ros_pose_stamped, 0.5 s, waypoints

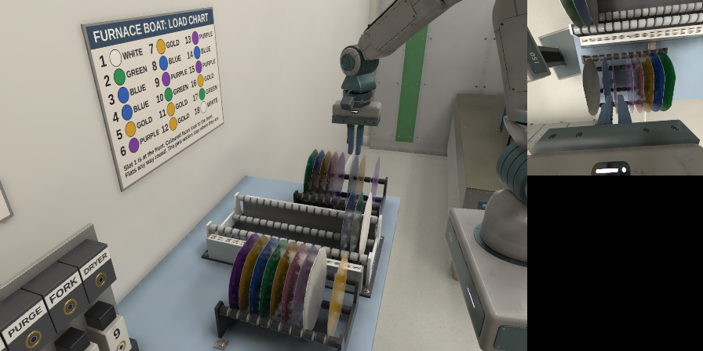R 399 -198 182, -1 1 -100, 99 -16 -1, 8. Base. Camera 404 749 572, 22 -87 -44, -97 -22 -5
pose: {position: {x: 0.3995, y: -0.1976, z: 0.1822}, orientation: {x: -0.763, y: -0.646, z: 0.000, w: 0.004}}
gripper: {position: 0.0080}
base: {forward: 0.0000, left: 0.0000, turn_left: 0.000}

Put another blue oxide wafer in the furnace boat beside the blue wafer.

pose: {position: {x: 0.3984, y: -0.1980, z: 0.1477}, orientation: {x: -0.763, y: -0.646, z: 0.001, w: 0.003}}
gripper: {position: 0.0090}
base: {forward: 0.0002, left: 0.0000, turn_left: 0.000}
